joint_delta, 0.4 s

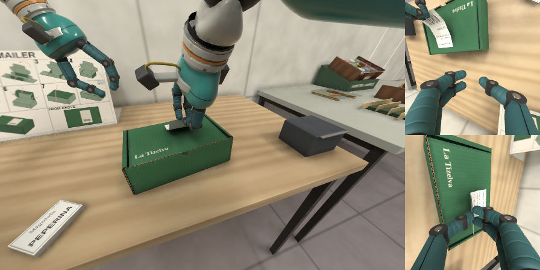R joints 77 35 -69 113 44 -78 68, 471 37 144, 51 27 -82, 73 36 58, 0, tips 0 -5 145, 12 8 145, -12 7 146. L joints 76 67 -61 80 107 -72 -47, 556 250 188, 11 -42 -90, -26 86 -43, 22, tips 0 20 145, 12 -19 147, -12 -19 146. Torso joints 480. Base. Head 0 33. Camera 197 0 275, 84 0 -55, 0 -100 0

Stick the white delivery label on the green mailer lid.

R482504475512469513518500t500508497i500491496m500490495 L502502501503500500502501t500500500i500500500m500500500 B500500500
